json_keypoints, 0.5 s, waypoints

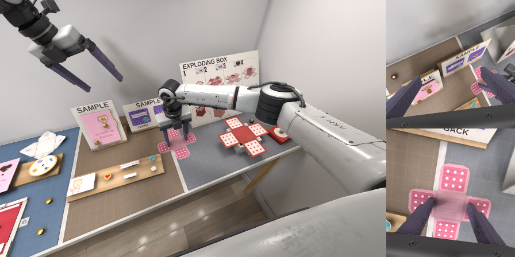R 538 -57 13, 1 0 -100, 15 -99 0, 73. L 672 165 263, 19 -33 -93, -22 -93 28, 128. Base. Head -16 48. Camera 145 -22 524, 64 -18 -74, -28 -96 0
{"right": {"points": [536.9, -57.7, 133.1, 531.1, -11.4, 13.2, 544.7, -103.4, 13.1]}, "left": {"points": [649.0, 203.8, 374.3, 655.8, 95.5, 284.2, 688.7, 233.6, 242.3]}, "base": [0.0, 0.0, 0.000], "head": [-0.279, 0.839]}

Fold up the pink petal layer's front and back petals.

{"right": {"points": [473.4, -86.2, 129.2, 470.3, -39.1, 9.3, 477.7, -132.3, 9.0]}, "left": {"points": [649.5, 203.7, 374.0, 656.3, 95.5, 283.9, 689.0, 233.7, 242.1]}}
